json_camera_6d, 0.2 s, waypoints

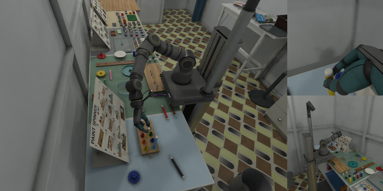R 20 159 717, 60 74 31, -51 64 -58, 2, tips 13 29 104, 13 50 105, 6 38 53. Base. Camera 858, 5 -67 -74
{"arm": {"position": [0.020, 0.159, 0.717], "rotation": [0.624, -0.189, -0.758, -0.506, 0.642, -0.576], "gripper": 0.002, "thumb": [0.013, 0.029, 0.104], "index": [0.013, 0.050, 0.105], "middle": [0.006, 0.038, 0.053]}, "base": [0.000, 0.000, 0.000]}

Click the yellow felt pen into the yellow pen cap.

{"arm": {"position": [0.014, 0.186, 0.731], "rotation": [0.600, -0.264, -0.755, -0.482, 0.634, -0.605], "gripper": 0.000, "thumb": [0.014, 0.041, 0.100], "index": [0.015, 0.037, 0.101], "middle": [0.006, 0.038, 0.053]}, "base": [0.000, 0.000, 0.000]}
